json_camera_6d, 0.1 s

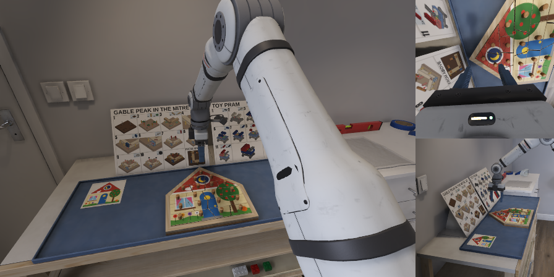R -27 62 782, 1 88 47, 11 47 -88, 63. Camera 548, -1 -89 -47
{"arm": {"position": [-0.027, 0.062, 0.782], "rotation": [0.994, -0.060, 0.092, 0.109, 0.467, -0.878], "gripper": 0.063}}

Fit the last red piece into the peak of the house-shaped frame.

{"arm": {"position": [-0.024, 0.024, 0.740], "rotation": [0.994, -0.067, 0.088, 0.109, 0.463, -0.880], "gripper": 0.070}}
